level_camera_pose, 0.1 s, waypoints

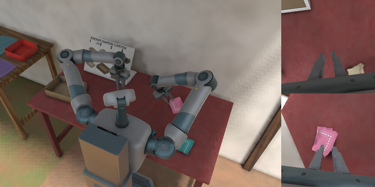R 235 1267 1208, 46 87 19, -80 50 -34, 28. L -117 1197 1260, 0 100 0, 91 0 -41, 25. Base. Camera 2158, 1 70 71, 100 -2 0
R559817552546587519420550466028 L471799565500600500591500459025 B500500500

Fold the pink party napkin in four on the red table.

R559815552542589517418545465028
